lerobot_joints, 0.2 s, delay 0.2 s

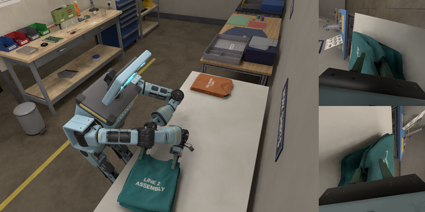R joints 122 -14 -131 64 93 -109 -113, 520 -92 878, 7 -84 -54, 4 -54 84, 40. L joints 101 24 -106 129 25 -33 137, 310 -111 881, 8 -85 -52, -5 52 -85, 40. Torso joints 406. Base. Camera 793 -824 2013, -33 69 -64, 91 40 -3
{"right_j1.pos": 122.3, "right_j2.pos": -13.8, "right_j3.pos": -130.6, "right_j4.pos": 64.2, "right_j5.pos": 93.0, "right_j6.pos": -108.9, "right_j7.pos": -113.2, "right_grip.pos": 36, "left_j1.pos": 100.5, "left_j2.pos": 24.1, "left_j3.pos": -105.7, "left_j4.pos": 128.7, "left_j5.pos": 25.3, "left_j6.pos": -32.5, "left_j7.pos": 137.2, "left_grip.pos": 36, "t1.pos": 406.4, "forward.pos": 0.0, "left.pos": 0.0, "turn_left.pos": 0.0}

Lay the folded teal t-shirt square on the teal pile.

{"right_j1.pos": 121.9, "right_j2.pos": -14.8, "right_j3.pos": -129.2, "right_j4.pos": 62.7, "right_j5.pos": 93.4, "right_j6.pos": -108.4, "right_j7.pos": -113.4, "right_grip.pos": 36, "left_j1.pos": 103.3, "left_j2.pos": 25.5, "left_j3.pos": -107.8, "left_j4.pos": 130.9, "left_j5.pos": 25.6, "left_j6.pos": -33.7, "left_j7.pos": 138.7, "left_grip.pos": 36, "t1.pos": 406.9, "forward.pos": 0.0, "left.pos": 0.1, "turn_left.pos": 0.0}
